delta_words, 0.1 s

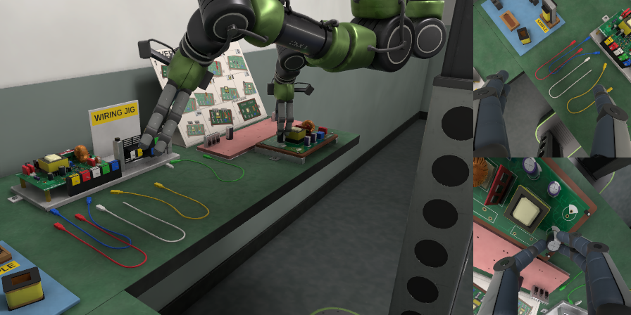R 135 340 1090, 1 100 -2, 11 -2 -99, 15, tips 0 -16 145, 12 15 147, -12 16 146. L -135 204 629, -48 87 -14, -18 6 98, 126, tips 0 75 145, 12 -74 147, -12 -74 147. Base. Camera 418, 1 37 93, 100 -1 0

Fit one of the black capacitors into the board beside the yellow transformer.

R down 6 away 1 tipaway 0 close 15t500508497i500493498m500494498 L right 0 B500500500
